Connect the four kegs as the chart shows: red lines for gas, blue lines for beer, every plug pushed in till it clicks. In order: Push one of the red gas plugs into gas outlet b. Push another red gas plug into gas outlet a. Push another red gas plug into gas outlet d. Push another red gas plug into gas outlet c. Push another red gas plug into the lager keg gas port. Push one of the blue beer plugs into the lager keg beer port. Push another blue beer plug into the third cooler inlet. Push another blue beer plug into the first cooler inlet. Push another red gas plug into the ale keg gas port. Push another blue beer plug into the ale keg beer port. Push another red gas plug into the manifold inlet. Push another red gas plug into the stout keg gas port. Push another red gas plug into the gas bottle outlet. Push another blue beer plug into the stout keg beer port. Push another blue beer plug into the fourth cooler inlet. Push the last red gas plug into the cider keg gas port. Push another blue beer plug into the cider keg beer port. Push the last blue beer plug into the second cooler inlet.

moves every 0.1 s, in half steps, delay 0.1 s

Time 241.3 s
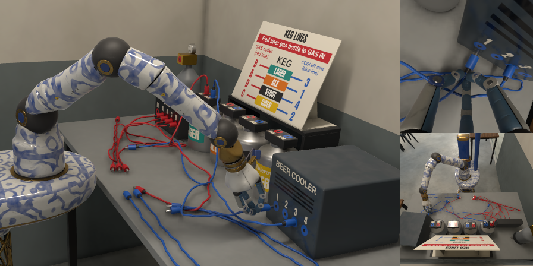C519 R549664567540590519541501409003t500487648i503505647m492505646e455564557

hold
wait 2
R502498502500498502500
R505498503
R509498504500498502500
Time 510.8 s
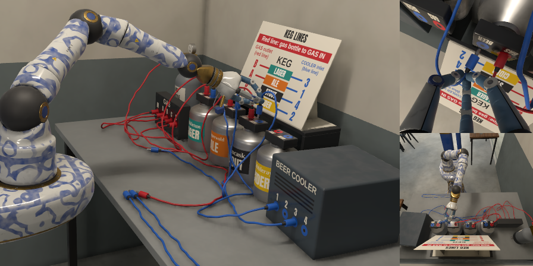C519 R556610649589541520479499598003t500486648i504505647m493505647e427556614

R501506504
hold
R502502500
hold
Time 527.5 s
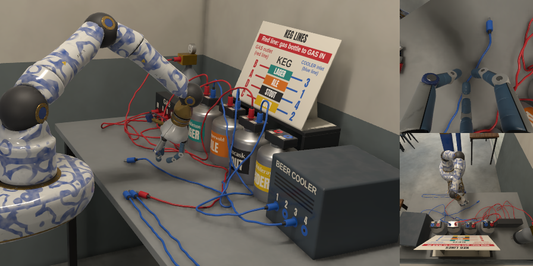C519 R481660645468591525561500579022t500481646i516510647m483510647e438556610

R441458598500478500500e464506517
R442462596500478502500e472514517
R443468592500480502500e476520516
R452492576502486500500e486528518
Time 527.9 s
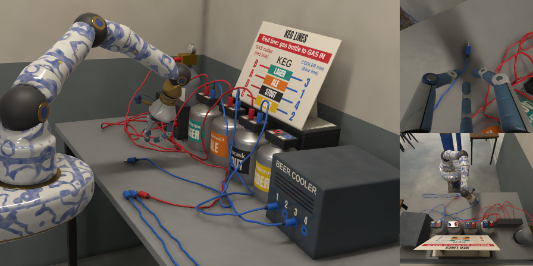C519 R469651666465592519548501588022t500481646i516510647m483510646e430558614

R467520553502492500500
R484532527
R496528509
R500516500
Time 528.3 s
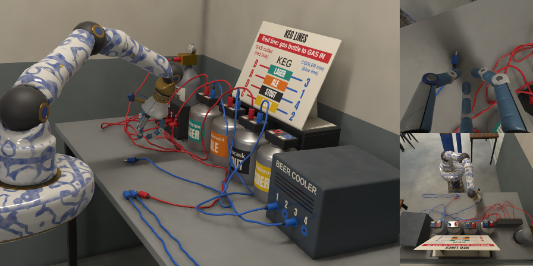C519 R463655675463592517543501590022t500481646i516510647m483510646e428564617

hold
hold
hold
R497510493500494498500
R497522485499488494500
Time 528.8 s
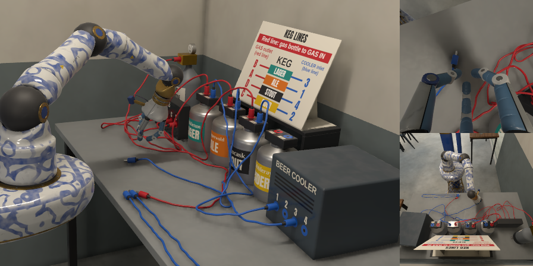C519 R463656675463591517543500590022t500481646i516510647m483510646e429565617

R494540478495474485500
R493554476494464478500
R493556482493468482500
R496550491496480489500
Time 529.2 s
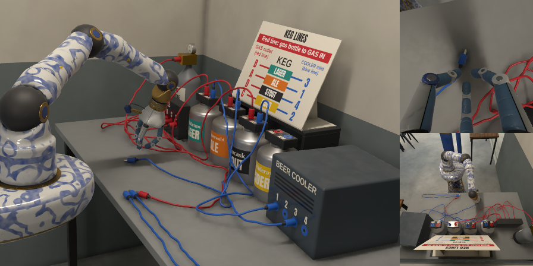C519 R462664671470595510527499596022t500481646i516510647m483510646e426567619

R500540498e494528511
R500532500
R500522500
R500516500
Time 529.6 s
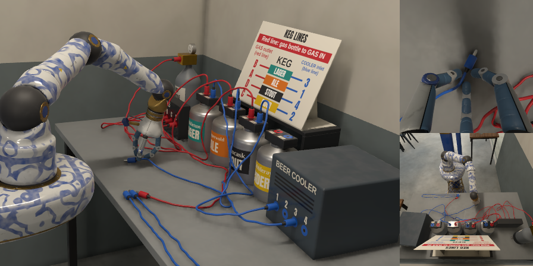C519 R462673670473596505518500598022t500481646i516510647m483510646e424572621

R500512500
R500508500
hold
hold
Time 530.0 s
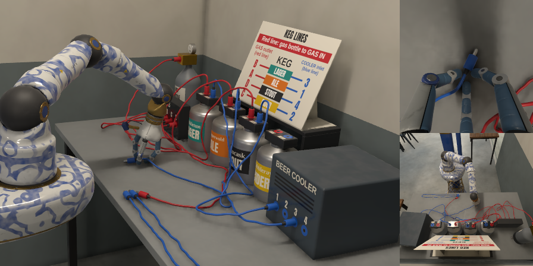C519 R462676670474596505518499598022t500481646i516510647m483510646e425574621

hold
R500500500t500504500i495497500m504497500
hold
Rt500504500
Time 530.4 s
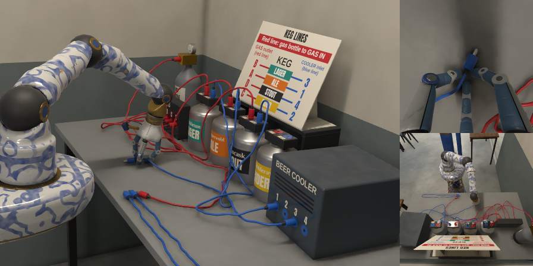C519 R462676670474596505518499598020t500482646i516509647m484510646e425574621

Rt500504500i495497499m504498500
Rt500504500i495497500m504498500
Rt500505500m504498500
Rt500505500i495497500m504497500
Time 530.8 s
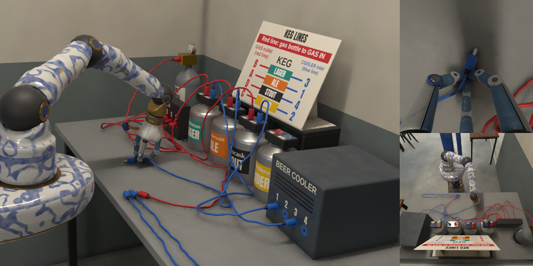C519 R462676670474596505518499598009t500487647i510506647m489507647e425574621

Rt500505500i495496499m504497500
Rt500500499i494495499m504497500
Ri494495499m505497500
Rt500499499i493495498m505497499
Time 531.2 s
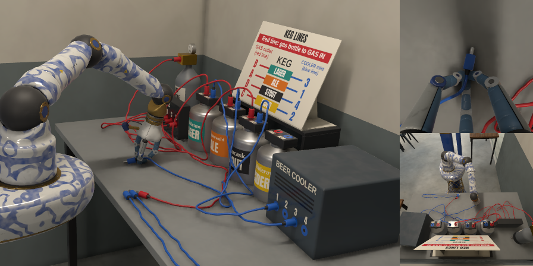C519 R462676670474596505518499598002t500490647i507505648m493504647e425574621

Rm507497499
Rt500503499i493496496m506499497
Rt500507497i489494493m510497494
R500494500t500506498i490495494m508498495
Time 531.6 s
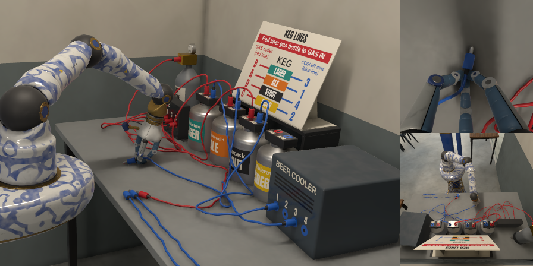C519 R462676670474596505518499598001t500488647i506503649m494501648e425574621

R500486498
R500470498
R502450498
R506434499i490494494m509497496
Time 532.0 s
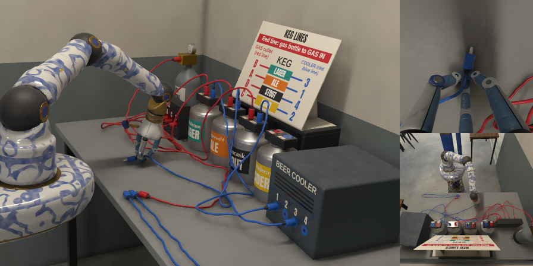C519 R462673670474596506518499598000t500490647i505503649m494502648e424572621

R511426498
R513434496m509497495e496472491
R511452496t500505498i489494494
R506472499t500506497i488493493m511496494
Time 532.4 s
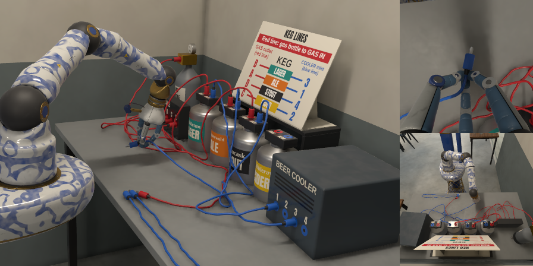C519 R464659669474596506518499598000t500490647i505503649m494501648e424564618

hold
Rt500507497
Ri487493492
hold
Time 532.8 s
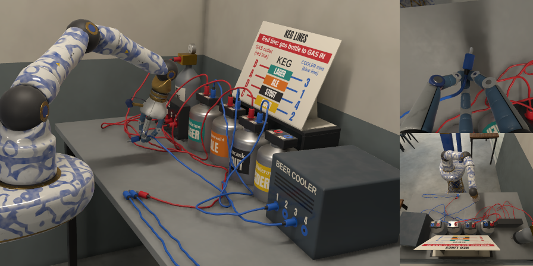C519 R465655669474596506518499598000t500490647i505503649m494501647e424563618

R500504500i487492492m511496494
R500512500
R500526500t500507496m512495493
R500542500i486492491
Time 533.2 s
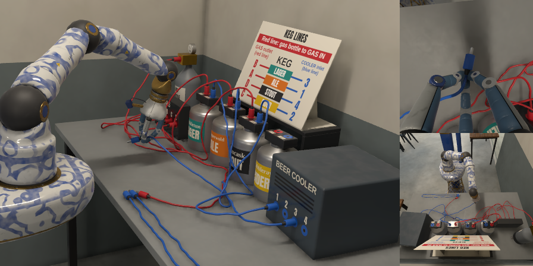C519 R465657669474596505518499598000t500490647i505503649m494501647e424563618

R500556500
R500564500
R500564500
R500556498t500508496i485491490m513496492
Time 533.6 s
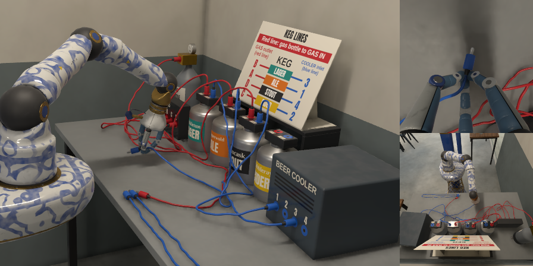C519 R465668669473596505518500598000t500490646i505503648m494500647e426569620

R500540500t500509496m514495492
R502526500e499522506
R500514500
hold
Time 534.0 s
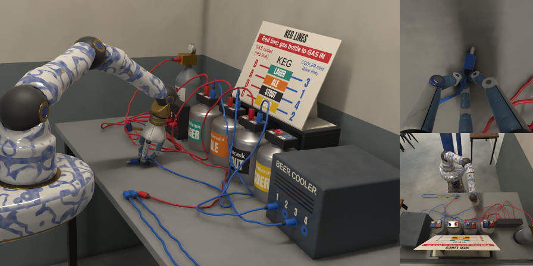C519 R465677669473596505518500598000t500491646i505503648m495500647e427575621

hold
Rt500507496i487492491m511496493
Rt500501498i496498495m502502497
Rt500493500i507504498m492507500
Rt500491501i511507499m489509501
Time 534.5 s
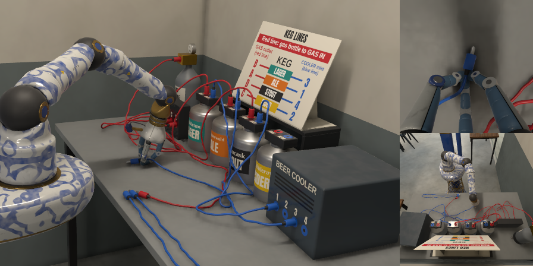C519 R465677669474596506518499598000t500490646i505503648m494500646e427576621

Rt500490502i510506500m489509502
Rt500491502m489508503
R500504498t500493501m490507502
Rt500494501m490507503
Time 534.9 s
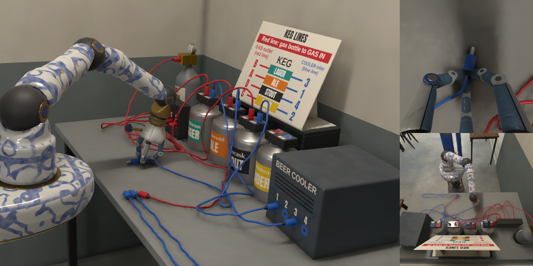C519 R465677670474596506518499598016t500483646i515509647m488507644e427576621

R500498498m490506504
R500488500t500497501i499499499m492504503
R500468500t500504499i495497498m500499501
R500442500t500509497i491494495m508494496
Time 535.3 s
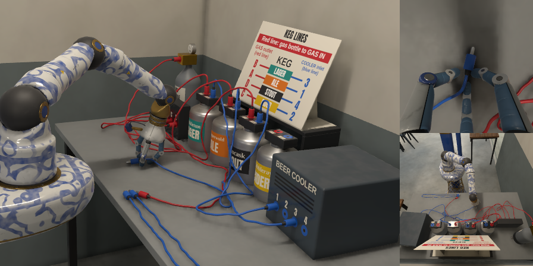C519 R465676669474596505518499598025t500477647i516510647m482511646e427575621

R500428500t500510496i490494495m512492495
R500430498t500499501i504503502m499500501
R500444500i508505504
R500460500
